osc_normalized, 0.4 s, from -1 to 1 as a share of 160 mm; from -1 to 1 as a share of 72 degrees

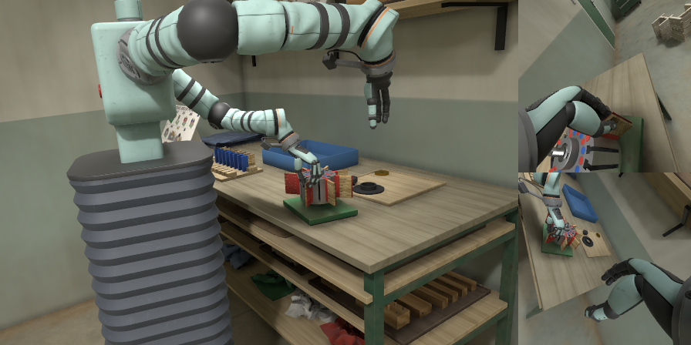R 440 -421 1153, 0 1 -100, 71 70 0, 52, tips 13 7 105, 17 72 105, 4 72 105. L 412 -109 937, -3 -2 -100, -75 66 0, 3, tips 13 -30 104, 18 -45 105, 4 -46 105. Base. Camera -17 -1131 1286, 26 93 -27, 95 -29 -8

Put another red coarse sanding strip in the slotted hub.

[0.000, 0.000, 0.000, 0.000, 0.000, 0.000, -0.31, 0.000, 0.000, 0.000, 0.000, 0.000, 0.000, 0.000, 0.000, 0.000, 0.004, 0.026, 0.207, 0.001, 0.001, 0.015, 0.79, -0.003, 0.057, 0.012, 0.003, -0.047, 0.011, 0.000, -0.032, 0.008, 0.000, 0.000, 0.000]
